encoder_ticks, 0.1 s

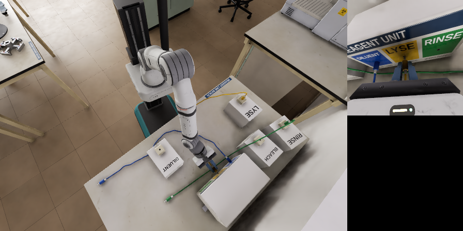R joints 1 47 113 -32 -34 -151, 704 55 66, 73 29 -62, 20 -96 -21, 14. Torso joints 523. Base. Camera 689 -173 927, -38 19 -91, 45 89 0
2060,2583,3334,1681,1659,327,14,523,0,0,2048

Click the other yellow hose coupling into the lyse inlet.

2059,2589,3319,1677,1667,335,0,523,0,0,2048
